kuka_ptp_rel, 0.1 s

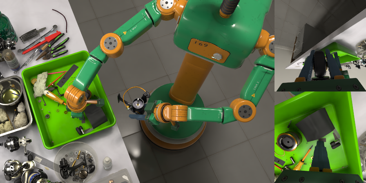R joints 70 38 -89 30 -88 71 -119, 432 -350 26, -1 0 -100, 93 36 -1, 0. L joints 61 4 -84 75 -100 47 151, 346 -163 82, -2 -67 -74, 100 -3 0, 32. Torso joints 786. Camera 765 -56 1261, -39 -10 -92, -39 92 6

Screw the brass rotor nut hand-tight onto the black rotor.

R: PTP_REL {A1 0.99, A2 -1.64, A3 0.53, A4 -4.58, A5 0.76, A6 1.94, A7 -4.32}
R: GRIP(0.4)
L: PTP_REL {A1 0.00, A2 0.01, A3 0.01, A4 -0.02, A5 0.04, A6 0.00, A7 -0.05}
L: GRIP(0.3)
